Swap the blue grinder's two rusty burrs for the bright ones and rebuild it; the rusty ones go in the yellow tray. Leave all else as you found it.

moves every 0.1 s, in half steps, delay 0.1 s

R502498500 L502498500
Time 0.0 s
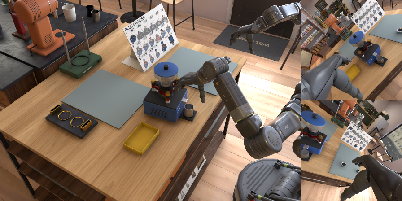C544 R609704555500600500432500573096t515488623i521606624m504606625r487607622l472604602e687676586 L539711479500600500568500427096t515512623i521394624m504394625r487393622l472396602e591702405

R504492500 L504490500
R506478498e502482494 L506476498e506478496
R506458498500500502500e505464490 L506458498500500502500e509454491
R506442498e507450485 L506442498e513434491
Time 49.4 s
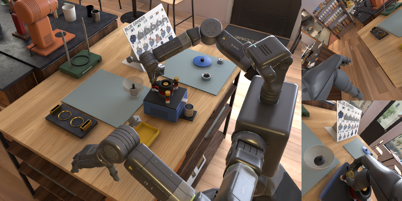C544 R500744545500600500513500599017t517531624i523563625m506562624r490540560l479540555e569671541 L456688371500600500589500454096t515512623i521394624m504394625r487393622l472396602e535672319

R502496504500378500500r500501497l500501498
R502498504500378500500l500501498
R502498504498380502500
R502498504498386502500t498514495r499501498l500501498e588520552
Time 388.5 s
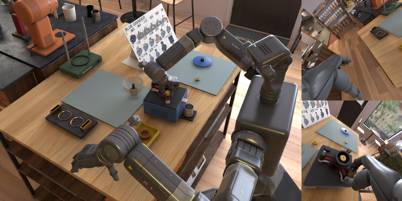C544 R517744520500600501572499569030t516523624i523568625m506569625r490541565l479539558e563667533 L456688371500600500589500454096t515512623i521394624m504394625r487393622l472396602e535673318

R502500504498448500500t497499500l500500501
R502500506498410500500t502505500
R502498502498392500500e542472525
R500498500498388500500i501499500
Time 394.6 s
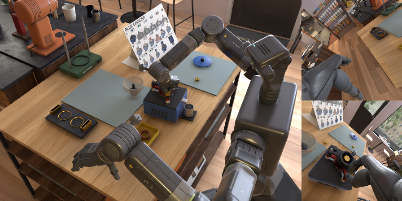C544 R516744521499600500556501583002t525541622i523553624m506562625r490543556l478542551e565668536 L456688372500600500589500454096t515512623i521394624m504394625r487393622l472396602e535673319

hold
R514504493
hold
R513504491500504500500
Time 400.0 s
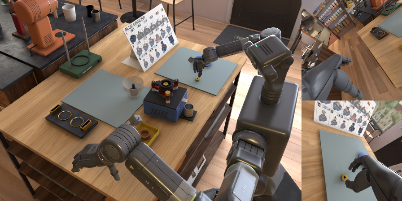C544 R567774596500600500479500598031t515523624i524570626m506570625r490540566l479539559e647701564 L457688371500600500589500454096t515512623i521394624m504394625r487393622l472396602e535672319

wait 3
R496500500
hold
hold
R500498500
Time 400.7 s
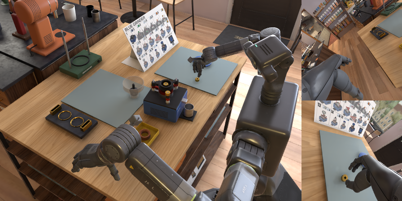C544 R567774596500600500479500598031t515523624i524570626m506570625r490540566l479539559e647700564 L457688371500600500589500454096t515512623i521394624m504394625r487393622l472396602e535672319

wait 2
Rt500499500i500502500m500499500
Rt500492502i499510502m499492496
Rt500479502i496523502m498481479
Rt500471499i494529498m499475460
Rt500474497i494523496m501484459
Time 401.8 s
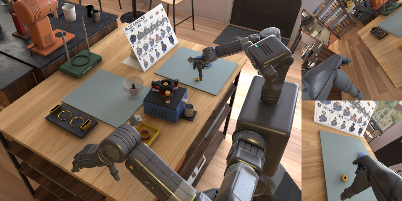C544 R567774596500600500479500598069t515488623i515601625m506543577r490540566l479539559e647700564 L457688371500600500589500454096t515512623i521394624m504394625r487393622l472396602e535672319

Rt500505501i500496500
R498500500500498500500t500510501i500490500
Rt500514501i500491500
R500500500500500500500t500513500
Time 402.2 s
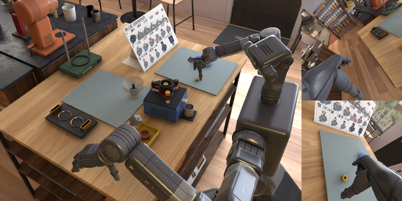C544 R566774596500600500479500598057t515496624i515592627m506544574r490540566l479539559e647701564 L457688371500600500589500454096t515512623i521394624m504394625r487393622l472396602e535672319

Rt500512500i500493499
Rt500512500i500491500
Rt500512500i500490500
Rt500511500i500489500
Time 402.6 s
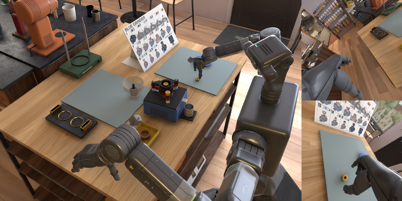C544 R567774596500600500479500598039t515510624i515584626m506544574r490540566l479539559e647701564 L457688371500600500589500454096t515512623i521394624m504394625r487393622l472396602e535672319

R500500500500500502500t500500499i500498500
R500500500498500506500t501506499i501492499m500500498r500500498l500500499
R502502500497500512500t500501500i500496500m500500501r500501500l500500501
R504502502495502518500t500503501m500500501r500500501
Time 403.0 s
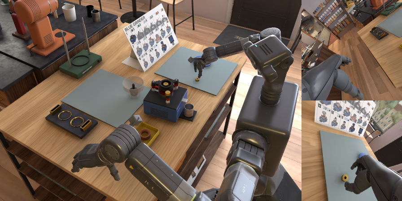C544 R567774596498600499479500598024t515519624i516574625m506544573r490540565l479539559e649701563 L457688371500600500589500454096t515512623i521394624m504394625r487393622l472396602e535672319

R506504502496502524500t500502500i500497499m500500501r500500501l501500500
R506506502494500530500t501510499i501489498m500500498r500500498l500501498
R506508500492500535500t500501500i499500500m501500500r500500499l500500499
R506508502492500537500i499504501m500500501l500500501
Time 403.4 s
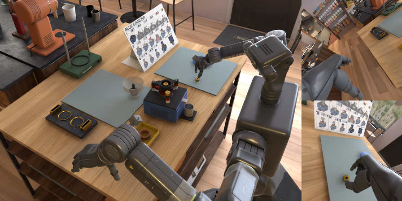C544 R567775596483599497480500598018t516523624i516568625m506543574r490540566l479539559e655703561 L457688371500600500589500454096t515512623i521394624m504394625r487393622l472396602e535672319

R506508502492500537500r500500501
R506510502493500539500
R506510502493500539500e533502482
R506510502492500537500e527496484
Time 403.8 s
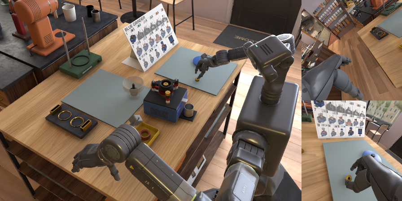C544 R567776596459591491479500598021t515522624i515572626m506543575r490540566l479539560e663705556 L457688371500600500589500454096t515512623i521394624m504394625r487393622l472396602e535672319

R506510502492500535500e519498487
R504510502494500534500e515504489
R504510502494500528500e511510489
R504512500495500520500e509514491
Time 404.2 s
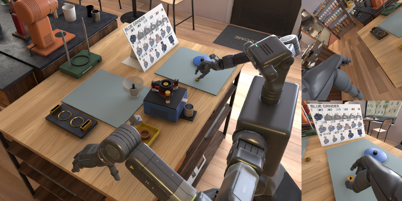C544 R568778596438578488479499598021t515522624i515572626m506543575r490540566l479539560e667705554 L457688371500600500589500454096t515512623i521394624m504394625r487393622l472396602e535672319

R502514500497502514500e502516496
R500522498e496516500
R498524500
R498524502
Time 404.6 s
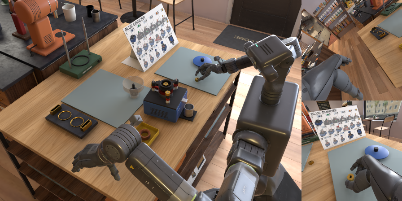C544 R568782595430570486480500598021t515522624i515572626m506543575r490540566l479539560e668709553 L457688371500600500589500454096t515512623i521394624m504394625r487393622l472396602e535672319

R498518502
hold
hold
hold
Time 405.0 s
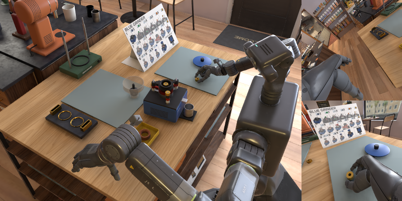C544 R568784596430570486480499598021t516522624i515572626m506543575r490540566l479539560e667710554 L457688371500600500589500454096t515512623i521394624m504394625r487393622l472396602e535672319

hold
R498502500500498500500t499505500i500495500
hold
Rt499505500i500494500
Rt499506500i500494500
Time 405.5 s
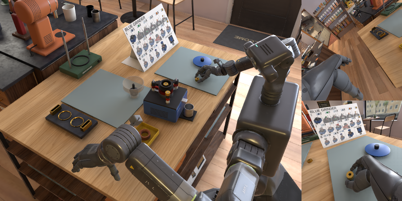C544 R568785595430570485479500598018t516523625i515569626m506543575r490540566l479539560e667709554 L457688371500600500589500454096t515512623i521394624m504394625r487393622l472396602e535672319

Rt499506500i500494500
Rt499506500i500493500
Rt499506499i501492499
Rt499502499i501491499
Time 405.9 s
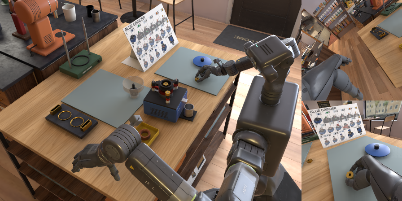C544 R568784596430570486479499598011t516528625i515565626m506543575r490540566l479539560e667709554 L457688371500600500589500454096t515512623i521394624m504394625r487393622l472396602e535672319

Rt499505499i500492498m500500499l500500499
Rt500510498i501489497m500500497r500500497l500500497
Ri501490497l501500497
Rm500500497r500500497
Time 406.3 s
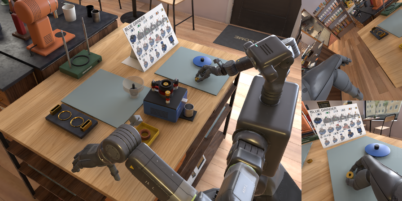C544 R568784596430570486479499598009t516529625i515563626m506544573r490540565l478539559e667709554 L457688371500600500589500454096t515512623i521394624m504394625r487393622l472396602e535672319

R500502500m500500497r500500497l501501497
hold
Ri502490497m500500497r500500497l500500498
R500500500500502498500m500500497r500501497l500500498
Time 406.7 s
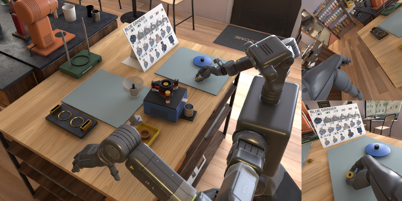C544 R568784596430570486479499598009t516529625i515563626m506544570r490540561l479540555e667709554 L457688371500600500589500454096t515512623i521394624m504394625r487393622l472396602e535672319

R502490502500502496500
R502478504501500490500t499508498i501491498m500500497l500501499
R500476506505500480500t500507498i500493498m500500499
R498484504506500470500r500501501l500500501
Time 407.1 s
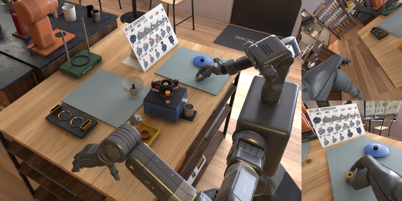C544 R569782596433573487480500598009t515529625i516563626m506544566r490541558l479540553e666705554 L457688371500600500589500454096t515512623i521394624m504394625r487393622l472396602e535672319

R498492502508500463500m500500502
R498494502507500461500r500500502
R500494504507500461500
R500496504507498461500
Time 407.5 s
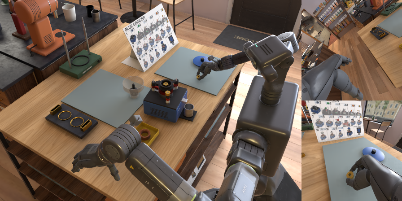C544 R570781597450586490480499598009t515529625i515563626m506544567r490542560l478540554e664702556 L457688371500600500589500454096t515512623i521394624m504394625r487393622l472396602e535672319

R502496504507498459500
R500496504507500459500
R500496504507500461500
R500498506509500461500
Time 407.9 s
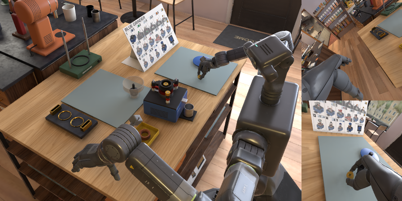C544 R571781598478597495480500598009t515529625i515563626m506544567r490541560l478540554e657703560 L457688371500600500589500454096t515512623i521394624m504394625r487393622l472396602e535672319

R500498506509500461500
R500500506509500459500
R500500504507500459500
R502500506507500459500
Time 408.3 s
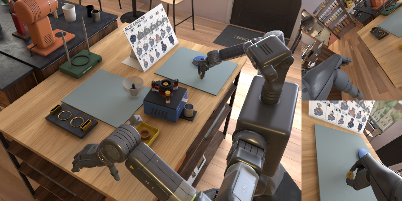C544 R573781599501600501480500598009t515529625i515563626m506544567r490541560l478540554e650704563 L457688371500600500589500454096t515512623i521394624m504394625r487393622l472396602e535672319

R502498504507500461500
R502500506509500461500
R500500504509500461500
R502502506507500459500e435500512
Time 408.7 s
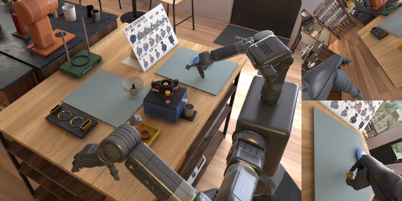C544 R574781600531595507480500598009t515529625i515563626m506544567r490541560l478540554e637706566 L457688371500600500589500454096t515512623i521394624m504394625r487393622l472396602e535672319

R502502504507500459500
R500502504509500461500
R500502502508500463500
R500504502508500465500
